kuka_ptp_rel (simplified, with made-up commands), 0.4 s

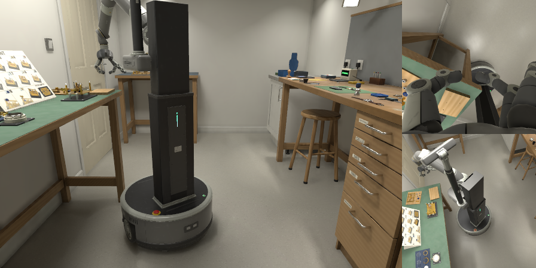R joints -29 42 -22 92 3 58 82, 644 134 987, 0 0 -100, -14 -99 0, 27, tips 0 -26 158, 30 125 157, 0 24 160, -30 125 157. Torso joints 841. Base. Camera -1385 684 1130, 79 -54 -30, -57 -82 0

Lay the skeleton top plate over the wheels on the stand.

PTP_REL {A1 -7.97, A2 2.10, A3 -0.20, A4 -3.96, A5 -1.26, A6 2.71, A7 7.57}
GRIP(26.5)
